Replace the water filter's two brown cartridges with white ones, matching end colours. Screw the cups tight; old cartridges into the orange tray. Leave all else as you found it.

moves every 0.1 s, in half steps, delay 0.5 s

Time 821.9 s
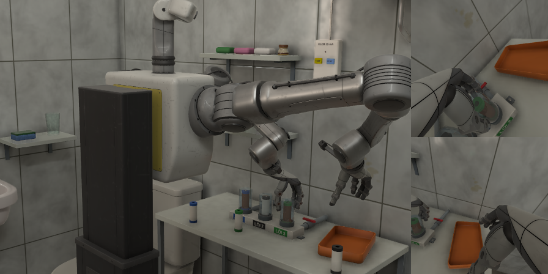C511 R609617618479592532579497561104t509490633i525612635m507613635r489613631e596523514 L577645676499600501407500463057t513486634i525413636m506413636r489413631e511540717

L500494504499562502500e543482427
L494498504499534502500
hold
hold
hold
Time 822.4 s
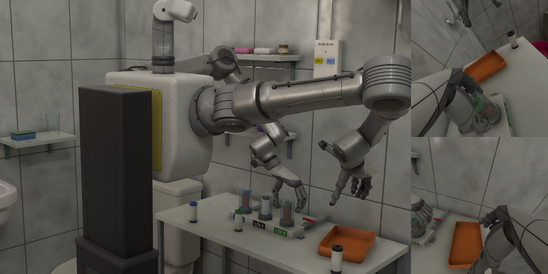C511 R609617618479593532579497561104t509490633i525612635m507613635r489613631e596523514 L577645676501600501413501549057t513486634i525413636m506413636r489413631e515522708

hold
hold
L499498497
hold
hold
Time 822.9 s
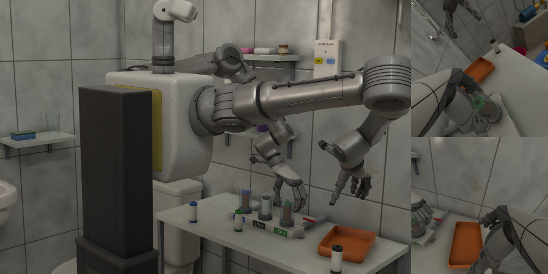C511 R608617618479593532579497561104t509490633i525612635m507613635r489613631e596523514 L577644677500600500426500567057t513486634i525413636m506413636r489413631e520519700

hold
Lt500498500i500503500m500503500r500503500
Lt501494500i500506500m500507500r500506500
Lt501491500i500509500m500510500r500509500
L497500501500498500500t502490500i500506500m500506500r500505500
Lt500501500i500506500m500506500r500505500
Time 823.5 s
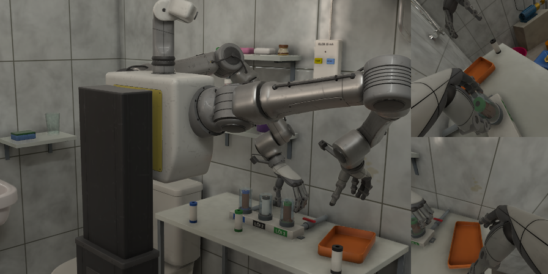C511 R609617618479593532579497561104t509490633i525612635m507613635r489613631e596523514 L577644676500600500425500567057t513486634i525413636m506413636r489413631e520519699

L496498498500494500500t500493499i499504499m500503499r500506500
L498498499500472500500t501486497i499508498m500505498r500505500
L498500499501446498500t502477495i499510497m500506497
L496500498501422498500t502478496m500505498
L494500498500406500500t502476495i499510498m500506498r500502500e431586610
L496498500497396501500t502477496m500506499e449598578
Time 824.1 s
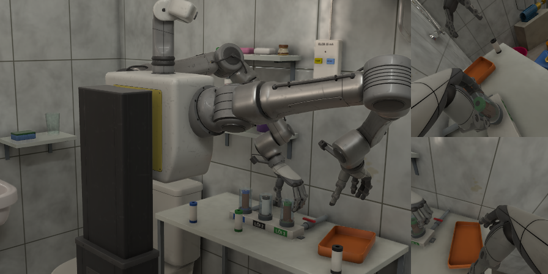C511 R609617618479593532579497561104t509490633i525612635m507613635r489613631e596523514 L577644677500600500425500566046t513482635i525420636m506420636r489421631e520519699

L498496499499390497500t501479496i499512498m500508498
L499496497501386498500t501480496e522566483
L500498496503386499500t501480496
L500498496503388499500t501480496
L499496497501388498500t501479496
